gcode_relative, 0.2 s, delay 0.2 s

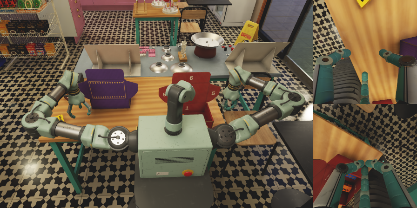R 384 -377 135, 0 0 -100, -100 0 0, 4, tips 0 -10 147, 9 5 146, -8 5 147. L 381 489 130, 1 0 -100, 96 27 1, 77, tips 0 47 146, 40 -23 146, -40 -23 147. Base. Camera -504 98 985, 74 -4 -67, -5 -100 1

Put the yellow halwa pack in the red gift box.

T1 G91 G1 X0.1 Y0.3 Z0.1 A0.0 B0.0 C0.0 S3.8
T2 G91 G1 X2.6 Y48.9 Z-1.1 A0.1 B0.0 C2.9 S77.4
